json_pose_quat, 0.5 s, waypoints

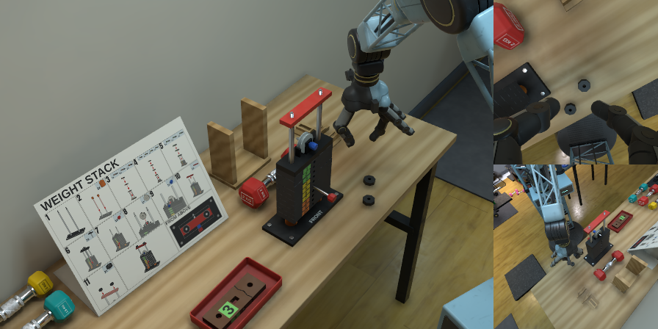R 727 -28 161, -1 -2 -100, -25 -97 2, 42, tips 0 -34 176, 30 125 157, 0 31 178, -30 120 161. Camera -248 825 1186, 67 -35 -66, -49 -87 -4
{"arm": {"position": [0.727, -0.028, 0.161], "rotation": [0.012, 0.992, -0.126, -0.003], "gripper": 0.042, "thumb": [0.000, -0.034, 0.176], "index": [0.030, 0.125, 0.157], "middle": [0.000, 0.031, 0.178], "ring": [-0.030, 0.120, 0.161]}}

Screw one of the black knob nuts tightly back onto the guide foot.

{"arm": {"position": [0.703, -0.050, 0.045], "rotation": [0.014, 0.997, -0.077, 0.003], "gripper": 0.041, "thumb": [0.000, -0.033, 0.176], "index": [0.030, 0.124, 0.157], "ring": [-0.030, 0.122, 0.159]}}
